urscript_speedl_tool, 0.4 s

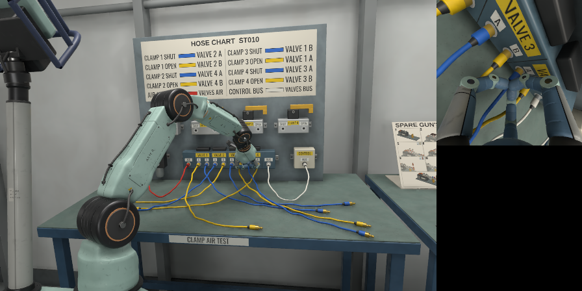R 122 368 1339, 18 74 65, 94 -33 12, 1, tips 0 -8 133, 7 3 128, -5 8 134. Base. Camera 463, -1 19 98, 100 4 0

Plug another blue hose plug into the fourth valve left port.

speedl(in_tool([-0.005, -0.002, -0.004, 0.00, 0.00, 0.00]), a=5)
rq_move(229)
set_thumb([0.000, -0.045, 0.016])
set_index([0.035, 0.021, 0.020])
set_middle([-0.057, 0.036, 0.029])
set_base([-0.001, 0.000, -0.001])
